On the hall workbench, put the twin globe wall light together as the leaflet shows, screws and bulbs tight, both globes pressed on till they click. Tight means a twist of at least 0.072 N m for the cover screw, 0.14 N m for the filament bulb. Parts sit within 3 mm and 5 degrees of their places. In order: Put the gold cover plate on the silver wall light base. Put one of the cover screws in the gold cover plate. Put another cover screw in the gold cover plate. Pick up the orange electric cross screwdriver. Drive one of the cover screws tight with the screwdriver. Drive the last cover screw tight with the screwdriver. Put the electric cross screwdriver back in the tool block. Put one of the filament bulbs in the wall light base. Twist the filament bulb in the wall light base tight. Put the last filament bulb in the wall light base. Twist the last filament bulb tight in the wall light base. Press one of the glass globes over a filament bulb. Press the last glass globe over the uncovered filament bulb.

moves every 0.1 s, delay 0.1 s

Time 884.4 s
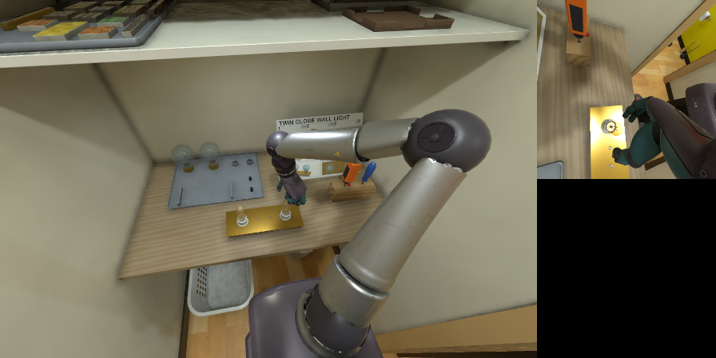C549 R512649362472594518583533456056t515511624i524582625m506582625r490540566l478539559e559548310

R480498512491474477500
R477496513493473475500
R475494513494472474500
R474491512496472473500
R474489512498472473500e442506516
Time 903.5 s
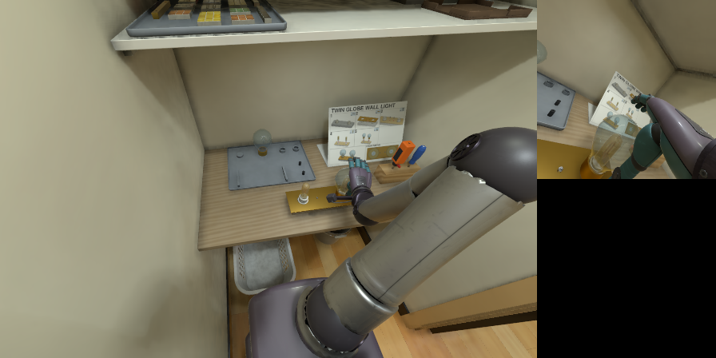C549 R575650382513579560515438577096t515472614i521622614m504621616r488621613l472617593e568546295

R487485507494493501500l500501499
R475489523494492501500
R463490536495491501500
R451492547497491501500
R443493554499492501500e491507529
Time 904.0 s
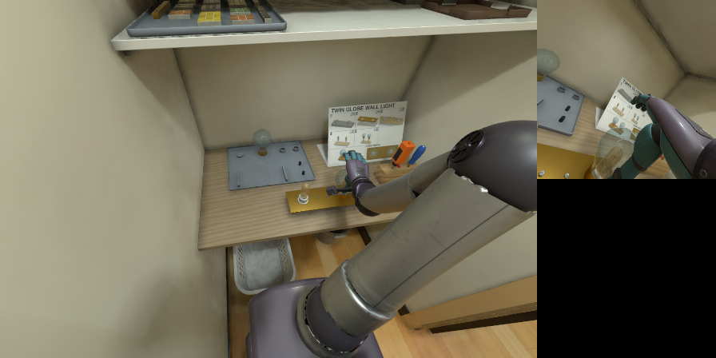C549 R568644386507583556509444582096t515473614i521621614m504621616r488622612l472617592e561540291

R439495558499493500500e490510536
R437496559499493500500e486512540
R436497559499494500500e481513542
R436498559498494500500
R436499559497495500500
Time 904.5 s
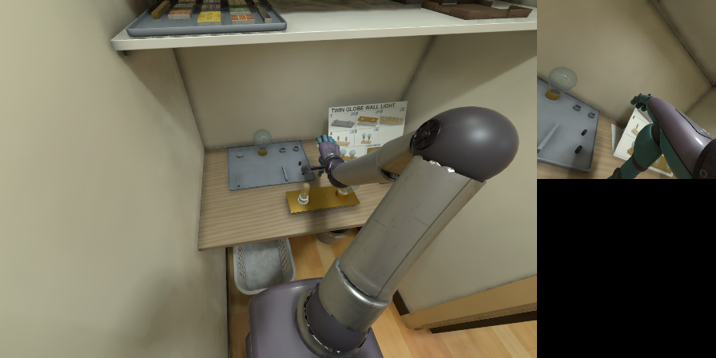C549 R545642408501584554500446584096t515473614i521621614m504622616r488622612l472617592e556544303

R436499560495495500500
R436500560494495500500
R436501560493496500500
R437503560491496500500
R438503559490496499500
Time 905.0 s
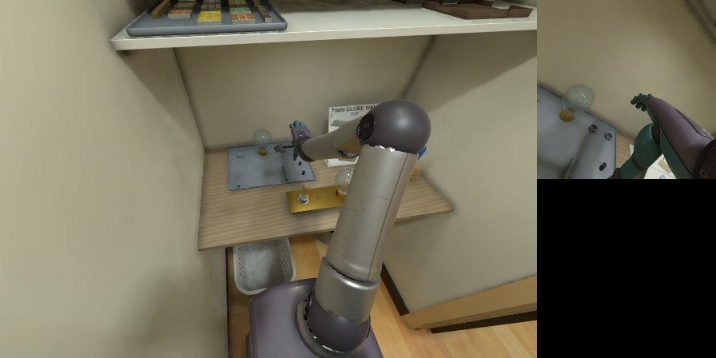C549 R521643431497588548495452588096t515473614i521621614m504622616r488622612l472617592e543550320

R445503551491496499500
R454502542492497499500
R463502535493497499500
R467502532494498499500
R466506533493497499500
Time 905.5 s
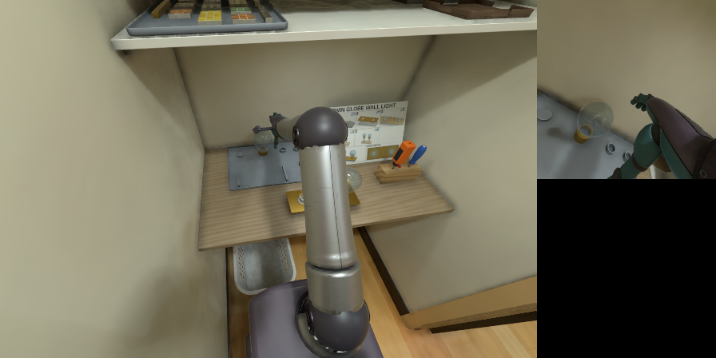C549 R500645450496593535490464593096t515473614i521621614m504622616r488622612l472617592e518560331

R465510534492497499500
R469514529492497499500
R477515520494498499500
R487511510
R495506504
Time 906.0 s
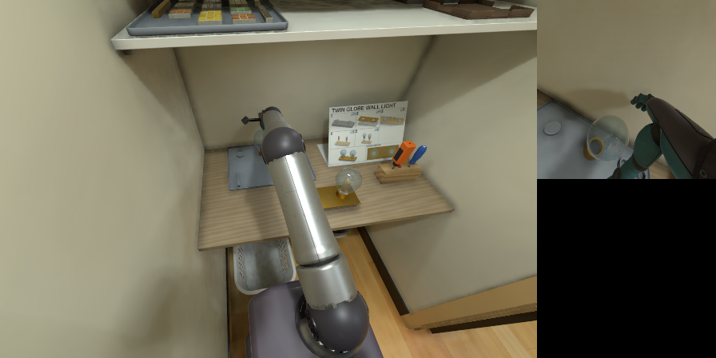C549 R488649462496597525486475596096t515473614i521621614m504622616r488622612l472617592e503577339

hold
hold
R501500499500500500500
R501499499
hold
hold
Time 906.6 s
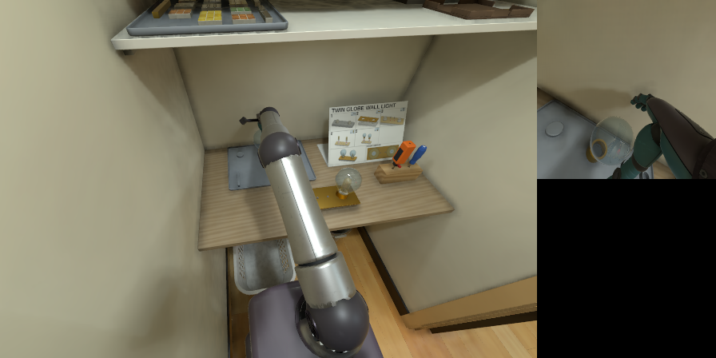C549 R486651463496597524486476596096t515473614i521621614m504622616r488622612l472617592e502580340

hold
hold
R502499499
R503498499
hold
hold
R502499499
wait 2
R500510502507499501500t500505504i500495504m500494504r500494504l500495505
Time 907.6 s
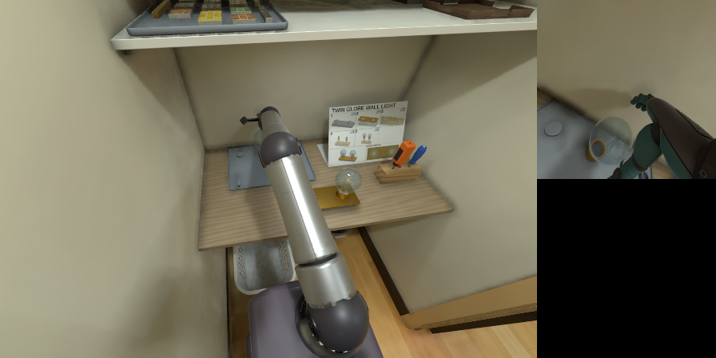C549 R487651463496597524486476596096t515473614i521621614m504622616r488622612l472617592e502580341

R500521504514499502500
R500529505518500503500t500504503i500495504m500494504r500494504l500495504
R501530504519500503500t500503501i500493504m500495503r500495503l500494505
R501528504519500503500i500493504m500495503r500495503l500491506
R501527504518500502500t500502501i500493504m500495503r500495503
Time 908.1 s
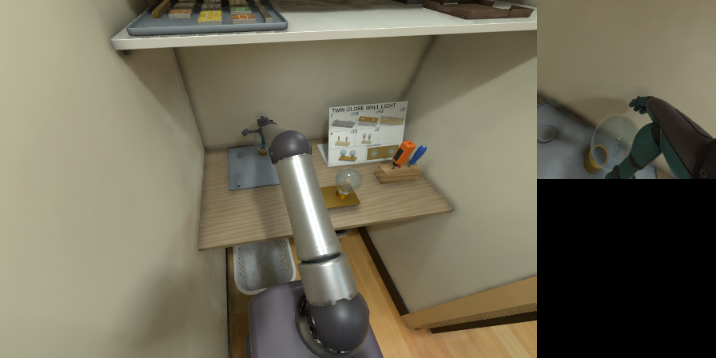C549 R487659466493591541486459590096t515478618i521613620m504614621r488614618l472608600e508581343

R500525505518500503500t500503502i500494503m500495503r500495503
R499523505518500503500t500504502i500494503m500495503r500495502l500497502
R499517503513500503500t500506503i500495502m500495501r500495502l500497502
Rt500506503i500499501m500494501r500495501l500497502
Ri500499500m500495500r500494500l500496502
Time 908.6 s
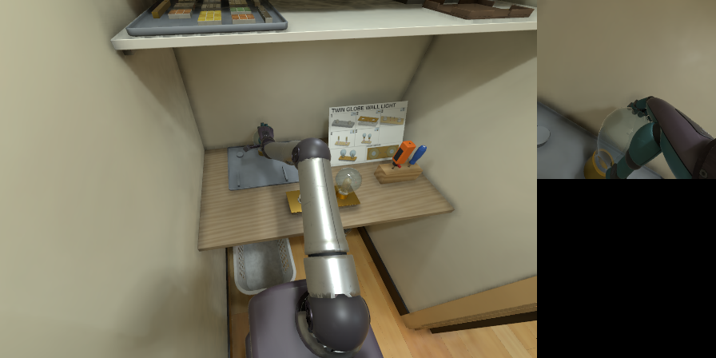C549 R486667469491580560488439579096t515484621i521608623m504606625r488606622l472600605e524591349

Rt500500499i500499500m500495500l500496502
Rt501500500m500495500r500496500
Rt501508503i500494502m500499500l500502499
Rt501520506i500489504m500497501
Rt501532506i499484505m500494501
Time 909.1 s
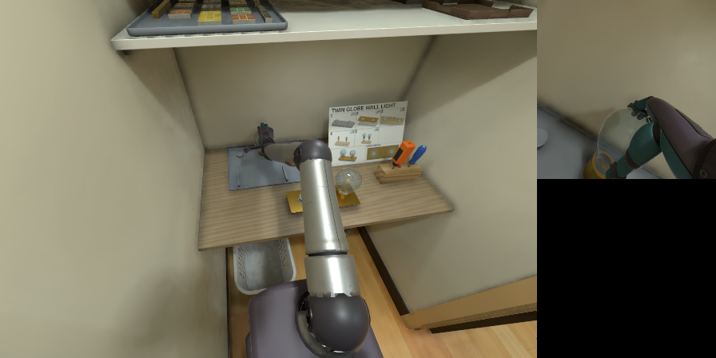C549 R486667469490578561488438577096t514483621i521608623m504602625r488599622l472596606e525593350

Rt501535506i499483505m500492501
Rt501532505r500495501
Ri499483505m501491501
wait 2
R501494499
R501484499500500500500
R502472497500502500500
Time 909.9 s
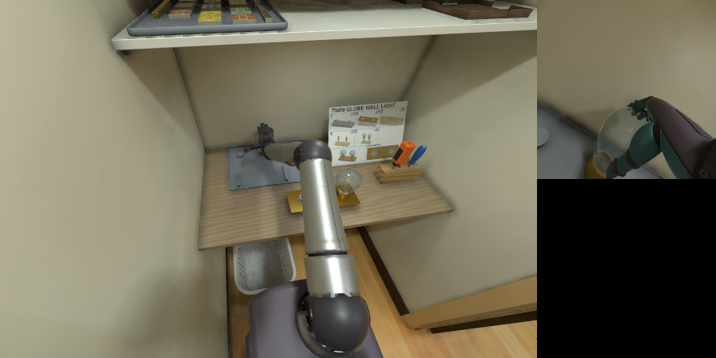C549 R486667469491579561488439578096t515486622i522607624m504602626r488599622l472597606e525592350

R504461492501504500500
R508456482500508500500
R514458471500511500500e489452477
R522460457500514500500t499532504m500491500
R530462445500517500500
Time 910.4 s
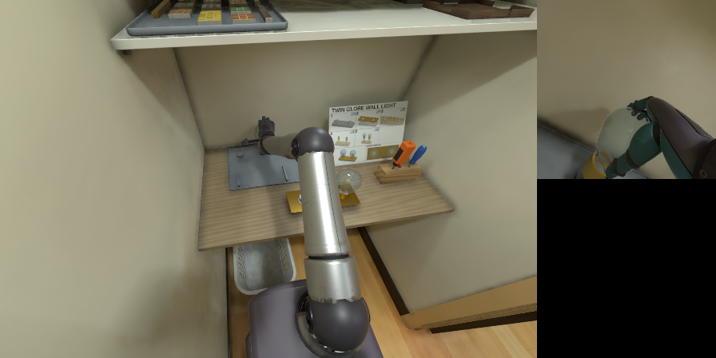C549 R489654463495579562494438578096t515486622i522607624m504602626r488599622l472597606e522580344

R536464435500518500500
R539467430499519499500
R542470427499519499500
R542473426499519499500
R542475425499520500500
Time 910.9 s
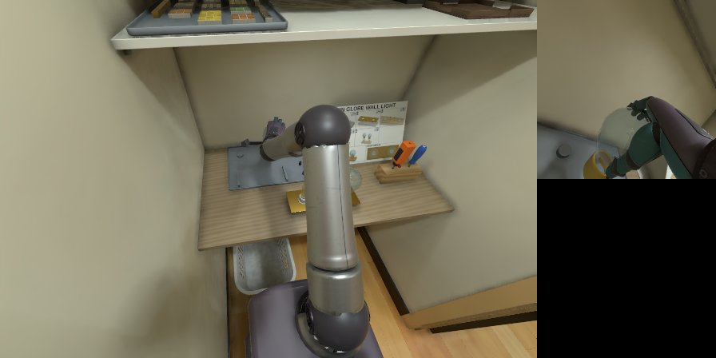C549 R502640439509578561513438577096t515486622i521606624m504602626r488599622l472597606e521557329

R542477424499520500500t498531504i499485504r501496500
R542479424499520500500
R542481424499519499500
R543483424499520499500
R541485426499520500500
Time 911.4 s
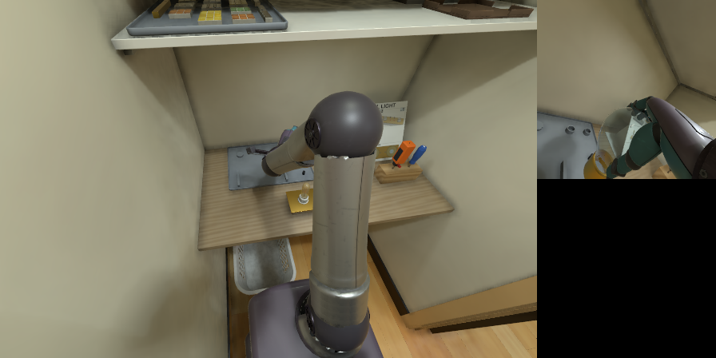C549 R520631407526579556534438571096t514486622i521606624m504602626r488599622l472597606e521540306

R537489432500519500500
R532493441500518500500
R525500456499516499500
R518504469499514500500
R511505482
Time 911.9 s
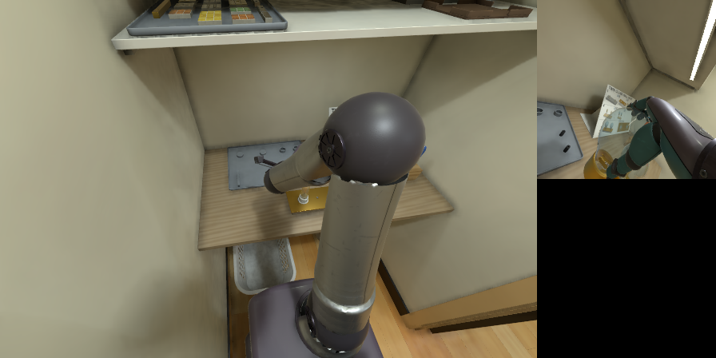C549 R531629387537579549548438562096t514486622i521606624m504602625r488599622l472597606e522535295

hold
hold
hold
R501499498500501499500
hold
hold
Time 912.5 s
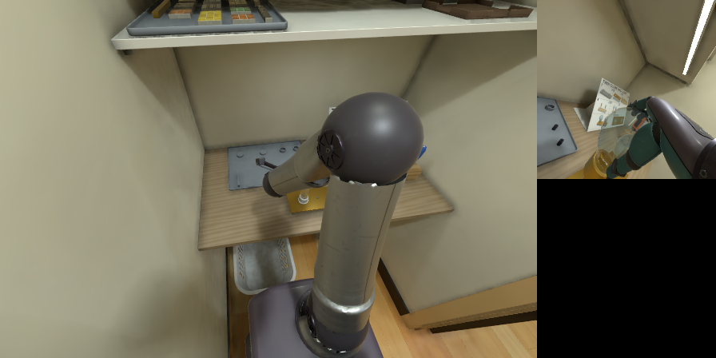C549 R533630384540579547552438560096t514486622i521606624m504602625r488599622l472597606e522535295

R500499499500500500500
hold
Ri499487504r501495501
hold
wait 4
R501509498
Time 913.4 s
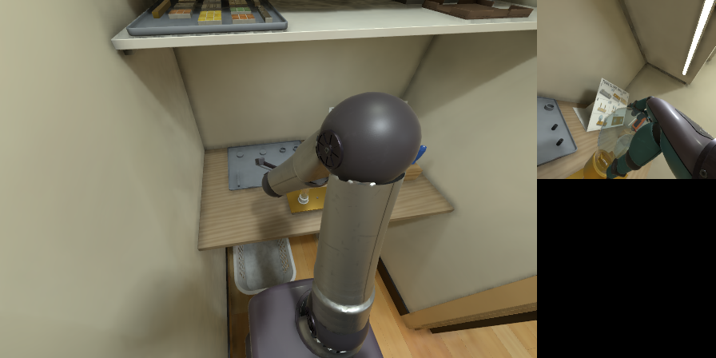C549 R533630384541579546551438560096t514486622i521607624m504602625r488599622l472597606e522535295

R502520497e498507521
R502534497e495514534
R502542498
R501545499
R500543499
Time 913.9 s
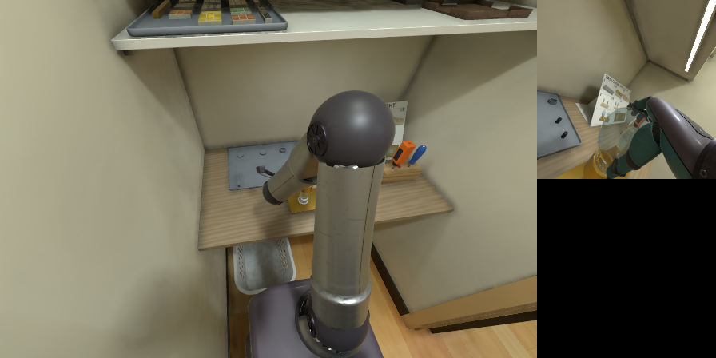C549 R533641384541579546551438559096t514486622i521607624m504602626r488599622l472597606e520539303

R500535499
R501526498
R501519498
R501514498
R501509499
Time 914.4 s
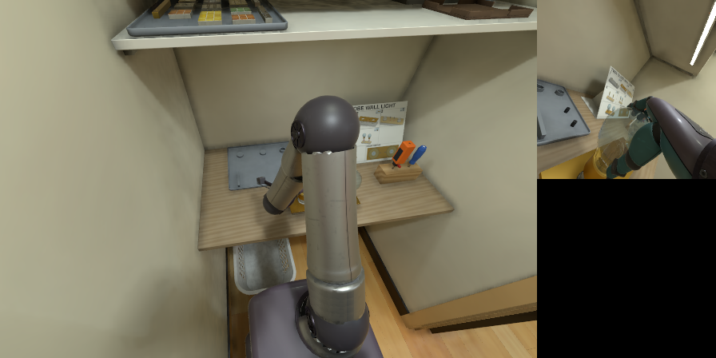C549 R533653383541579546551438559096t514486622i521607624m504602625r488599622l472597606e517547316

hold
hold
R501500499
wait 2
R501506499
R501514499
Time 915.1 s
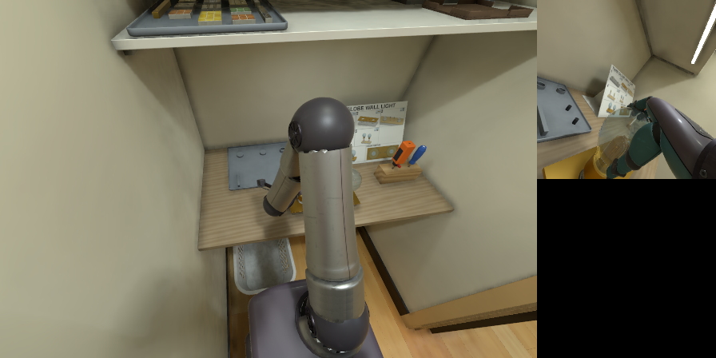C549 R533655383541579546551438560096t514486622i522607624m504602625r488599622l472597606e516548318

R501520499
R500523499
R500522499
R501526499
R502524500t502531504i499481505r500496501
